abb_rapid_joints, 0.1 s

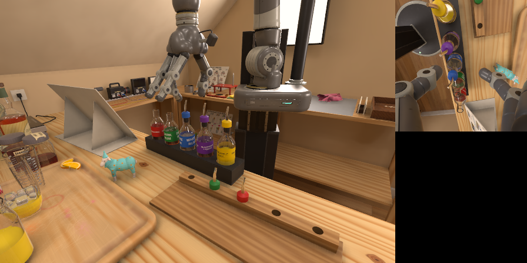R joints 65 0 32 122 -19 68 -17, 388 -218 267, 0 0 -100, 82 -57 0, 64, tips 0 -45 176, 30 120 161, 0 43 178, -30 119 162. Torso joints 878. Base. Camera 947 -42 373, -89 -25 -37, -26 97 -3
MoveAbsJ [65.2,0.0,31.6,122.3,-18.6,67.5,-17.2], vmax, fine, tool0;
g_MoveTo 64.1;
Set_thumb [0.0,-44.8,176.1];
Set_index [30.3,120.0,161.2];
Set_middle [0.0,42.6,178.4];
Set_ring [-30.3,118.8,162.3];
Set_torso [877.8];
Set_base [0.0,0.0,0.0];

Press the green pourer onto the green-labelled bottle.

MoveAbsJ [61.7,2.5,33.8,120.2,-20.3,67.6,-2.1], vmax, fine, tool0;
g_MoveTo 65.7;
Set_thumb [0.0,-45.9,175.7];
Set_index [30.3,124.3,157.3];
Set_middle [0.0,42.9,177.9];
Set_ring [-30.3,125.2,156.6];
Set_base [0.1,0.0,0.0];
